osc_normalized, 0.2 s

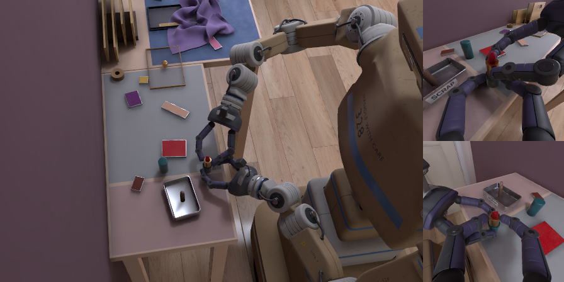R 455 -117 49, 48 75 -45, 84 -54 0, 20, tips 0 -17 146, 0 19 146. L 456 -110 17, 69 -64 -34, -68 -73 0, 20, tips 0 18 145, 0 -19 146. Base. Camera 565 471 1103, -10 -52 -85, -99 15 3

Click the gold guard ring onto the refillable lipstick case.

[0.000, 0.000, 0.000, 0.000, 0.000, 0.000, 0.78, 0.000, 0.014, 0.000, 0.000, 0.000, 0.000, 0.000, 0.000, 0.000, 0.000, 0.000, 0.000, 0.92, 0.000, 0.000, 0.000, 0.000, 0.000, 0.000, 0.000, 0.000, 0.000]
